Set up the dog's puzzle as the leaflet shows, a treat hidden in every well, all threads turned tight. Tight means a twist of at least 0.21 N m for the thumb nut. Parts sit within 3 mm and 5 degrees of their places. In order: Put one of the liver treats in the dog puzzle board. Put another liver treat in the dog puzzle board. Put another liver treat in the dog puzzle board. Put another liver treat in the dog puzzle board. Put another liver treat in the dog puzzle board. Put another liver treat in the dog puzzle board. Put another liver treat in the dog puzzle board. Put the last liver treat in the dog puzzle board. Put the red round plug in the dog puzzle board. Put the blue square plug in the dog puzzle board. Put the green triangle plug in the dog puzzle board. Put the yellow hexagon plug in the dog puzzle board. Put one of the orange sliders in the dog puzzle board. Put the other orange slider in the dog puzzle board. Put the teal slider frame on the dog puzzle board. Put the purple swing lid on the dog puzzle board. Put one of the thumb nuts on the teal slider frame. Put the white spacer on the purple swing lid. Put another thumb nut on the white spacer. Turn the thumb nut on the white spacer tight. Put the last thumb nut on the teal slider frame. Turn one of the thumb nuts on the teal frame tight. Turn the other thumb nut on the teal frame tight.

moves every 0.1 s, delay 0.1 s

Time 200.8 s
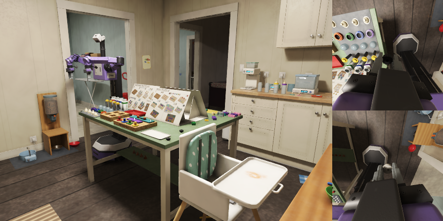C513 R202554916500600500414500551027e194488999 L291552822500600500457500590029e378501831

B572500504
B570500504
B568500504
B566501504
B564500503
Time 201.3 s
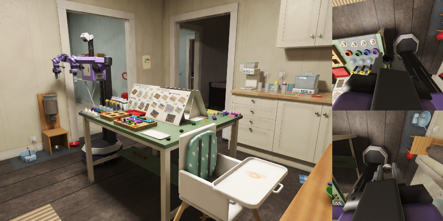C513 R175554889500600500413500550027e165488974 L265553796500600500456500590029e351501806

B562500502
B559500502
B556500504
B553500503
B551500503
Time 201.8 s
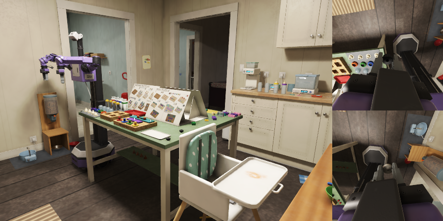C513 R152554867501600500413500549027e141488951 L244553774500600501455500589029e329501785

B547500502
B544500502
B541500502
B537500502
B533500502
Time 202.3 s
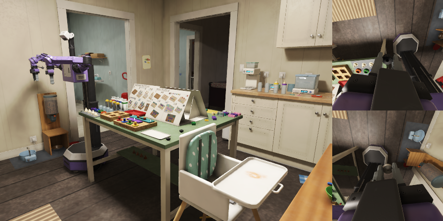C513 R135554849500600500412500548027e123488933 L228553758500600500454500589029e312501768

B530500502
B526500502
B522500501
B519500501
B515500500
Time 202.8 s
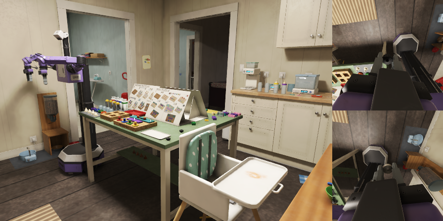C513 R125554839500600500412500548027e112488921 L218553748500600501454500589029e302501758

B510500500
B506500500
hold
hold
hold
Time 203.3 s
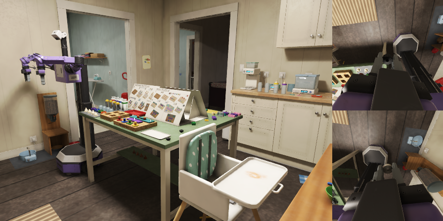C513 R123554836500600500412500548027e108488918 L216552745500600500453500588029e299501755

hold
hold
hold
B502500502
B505500506
